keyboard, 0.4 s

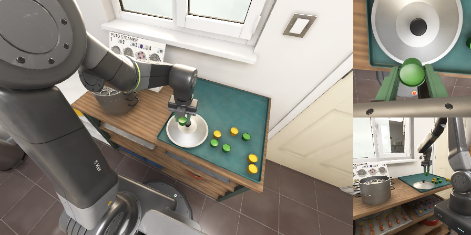R 26 503 357, 1 100 -1, 97 -1 -25, 38. Base. Camera 1446, 0 81 59, 100 0 0

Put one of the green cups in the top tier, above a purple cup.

> a79 r16 w55 e3 x5
